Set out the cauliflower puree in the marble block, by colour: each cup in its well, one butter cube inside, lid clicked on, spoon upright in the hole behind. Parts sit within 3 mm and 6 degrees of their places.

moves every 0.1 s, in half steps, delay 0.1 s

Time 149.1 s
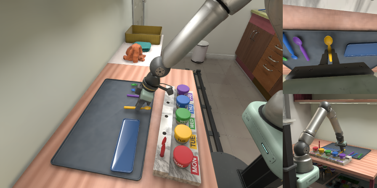C539 R495617368463593502494500400011e579496360

R518448475487512471500
R519456472485512467500
R519466472485514467500
R521470471485514467500
R520472469483512468500
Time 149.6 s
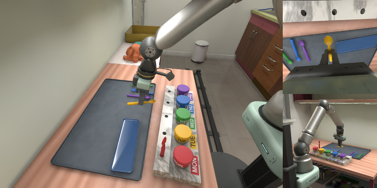C539 R500603361489599493482491402011e581494359

R521476471483512468500
R521478471485514467500
R520480469485514467500
R519482472484514465500
R519484472484514465500
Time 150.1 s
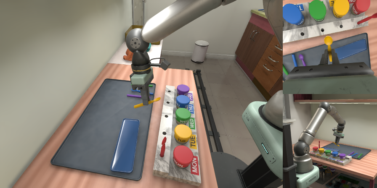C539 R506596352517596478465485408011e576498359

R518486470483512468500
R518486470483512468500
R517488473485514467500
R517490473485514467500
R517490473483514468500
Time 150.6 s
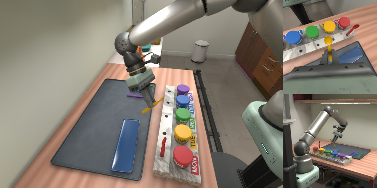C539 R511592344542582460449485416011e568507361

R517492473483514468500
R518494475485512467500
R516496475485512467500
R516498474485514467500
R517498473484514470500
